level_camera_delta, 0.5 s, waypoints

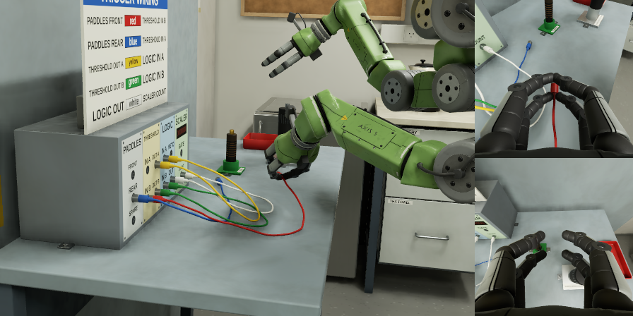R 98 135 1642, -77 62 17, 21 0 98, 26, tips 18 -21 147, 18 21 147, -18 21 146, -18 -21 147. L 108 334 1297, -23 63 74, 95 0 30, 0, tips 18 3 145, 18 -5 145, -18 -8 146, -18 10 146. Base. Camera 1300, 1 23 97, 100 -3 0

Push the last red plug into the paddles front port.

R500500500500500500501t500500500i500500500m500501500r500500500 L372449358499432501500t500468476i500544462m500546460r500453462 B500500500
